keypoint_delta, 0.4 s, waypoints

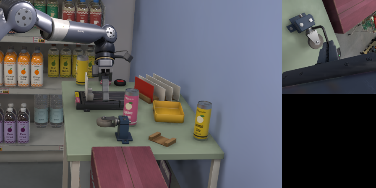R -75 562 1496, 10 83 -55, 4 -56 -83, 4. Base. Camera 712, 3 34 94, 100 -8 0

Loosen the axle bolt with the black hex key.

R438546533524430423526423443
